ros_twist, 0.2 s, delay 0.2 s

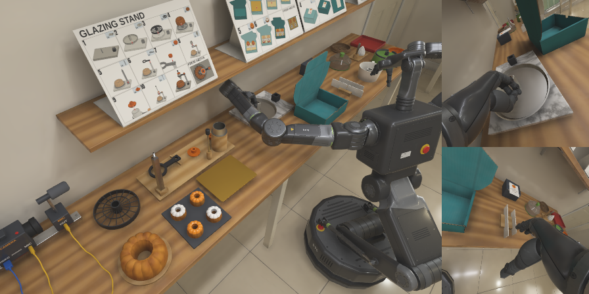R 398 -178 192, 0 0 -100, 100 0 0, 96, tips 15 -12 123, 21 106 124, 4 106 125, -13 107 122, -28 104 102. L 523 486 67, -10 -22 -97, -54 83 -13, 0, tips 18 -59 114, 25 -61 125, 5 -48 119, -10 -43 56, -22 -42 51. Base. Camera -595 1043 987, 68 -24 -69, -33 -94 0

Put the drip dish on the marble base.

right_twist: {linear: {x: 0.006, y: -0.012, z: -0.004}, angular: {x: 0.00, y: 0.00, z: 0.00}}
right_gripper: {position: 0.096}
right_thumb: {thumb_x: 0.000, thumb_y: 0.000, thumb_z: 0.000}
right_index: {index_x: 0.000, index_y: 0.000, index_z: 0.000}
right_middle: {middle_x: 0.000, middle_y: 0.000, middle_z: 0.000}
right_ring: {ring_x: 0.000, ring_y: 0.000, ring_z: 0.000}
right_little: {little_x: 0.000, little_y: 0.000, little_z: 0.000}
left_twist: {linear: {x: 0.005, y: -0.008, z: 0.004}, angular: {x: 0.00, y: 0.00, z: 0.00}}
left_gripper: {position: 0.000}
left_thumb: {thumb_x: -0.015, thumb_y: 0.126, thumb_z: 0.063}
left_index: {index_x: 0.016, index_y: -0.079, index_z: 0.035}
left_middle: {middle_x: 0.004, middle_y: -0.053, middle_z: 0.033}
left_ring: {ring_x: 0.006, ring_y: 0.016, ring_z: 0.051}
left_little: {little_x: 0.003, little_y: 0.015, little_z: 0.045}
cmd_vel: {linear: {x: 0.002, y: -0.001}, angular: {z: -0.01}}
